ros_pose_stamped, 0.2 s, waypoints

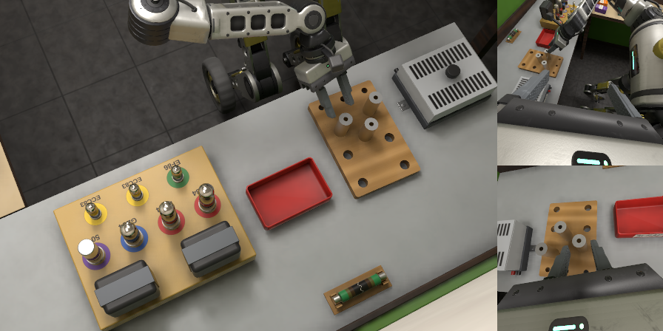R 477 -123 907, 66 16 -73, 23 -97 0, 40. L 258 157 1147, 13 -80 -59, -99 -10 -8, 110. Base. Camera 857 -545 1989, -29 17 -94, 41 91 4
right_pose: {position: {x: 0.4769, y: -0.1226, z: 0.9069}, orientation: {x: -0.925, y: -0.108, z: -0.362, w: 0.043}}
right_gripper: {position: 0.0397}
left_pose: {position: {x: 0.2581, y: 0.1573, z: 1.1471}, orientation: {x: 0.648, y: -0.612, z: 0.359, w: 0.276}}
left_gripper: {position: 0.1100}
base: {forward: 0.0000, left: 0.0000, turn_left: 0.000}

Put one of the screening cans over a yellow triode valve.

right_pose: {position: {x: 0.4763, y: -0.1207, z: 0.9055}, orientation: {x: -0.925, y: -0.108, z: -0.362, w: 0.044}}
left_pose: {position: {x: 0.2579, y: 0.1574, z: 1.1470}, orientation: {x: 0.648, y: -0.612, z: 0.359, w: 0.275}}
base: {forward: -0.0001, left: 0.0000, turn_left: 0.000}
